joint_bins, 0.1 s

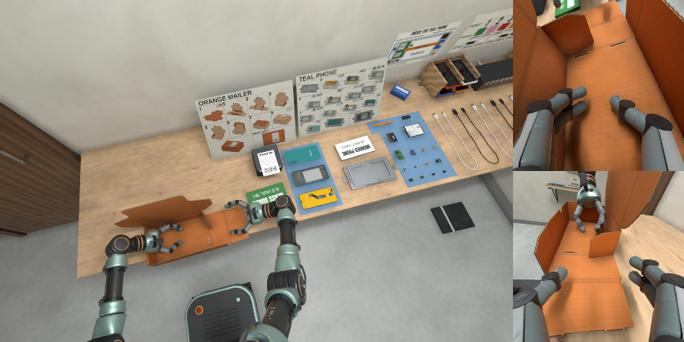R joints 16 22 49 90 -89 -36, 475 -224 63, 11 93 -36, 98 -5 19, 87, tips 0 -53 146, 12 51 147, -12 52 147. L joints 6 -8 76 38 -77 -22, 466 9 25, 10 -71 -70, -95 14 -28, 32, tips 0 24 145, 12 -24 147, -12 -25 147. Torso joints 864. Base. Camera 221 -301 1094, 39 -7 -92, -24 -97 -3

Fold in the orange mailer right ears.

129 128 126 128 128 127 176 128 128 128 128 128 128 128 128 128 129 128 125 128 130 127 66 128 128 128 128 128 128 128 128 128 128 128 128 128
